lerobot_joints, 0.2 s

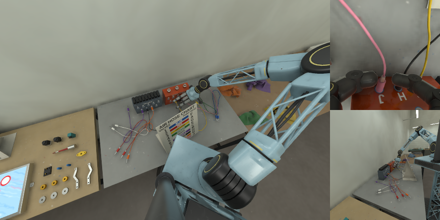R joints 23 58 53 121 -54 26 -81, 553 272 38, -9 35 -93, -79 54 28, 22, tips 0 -24 158, 30 122 159, 0 22 160, -30 123 159. Torso joints 585. Camera -1 229 866, 42 19 -89, 40 -92 0
{"j1.pos": 23.5, "j2.pos": 58.0, "j3.pos": 52.5, "j4.pos": 120.6, "j5.pos": -54.2, "j6.pos": 26.4, "j7.pos": -80.8, "grip.pos": 15, "thumb_x.pos": 0.0, "thumb_y.pos": -24.2, "thumb_z.pos": 157.9, "index_x.pos": 30.3, "index_y.pos": 122.4, "index_z.pos": 159.1, "middle_x.pos": 0.0, "middle_y.pos": 21.5, "middle_z.pos": 160.0, "ring_x.pos": -30.3, "ring_y.pos": 122.5, "ring_z.pos": 159.0, "t1.pos": 584.6}

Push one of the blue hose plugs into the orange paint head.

{"j1.pos": 23.5, "j2.pos": 58.0, "j3.pos": 52.5, "j4.pos": 120.7, "j5.pos": -54.2, "j6.pos": 26.4, "j7.pos": -80.8, "grip.pos": 15, "thumb_x.pos": 0.0, "thumb_y.pos": -24.1, "thumb_z.pos": 158.0, "index_x.pos": 30.3, "index_y.pos": 125.3, "index_z.pos": 156.3, "middle_x.pos": 0.0, "middle_y.pos": 22.0, "middle_z.pos": 160.0, "ring_x.pos": -30.3, "ring_y.pos": 125.5, "ring_z.pos": 156.0, "t1.pos": 584.7}
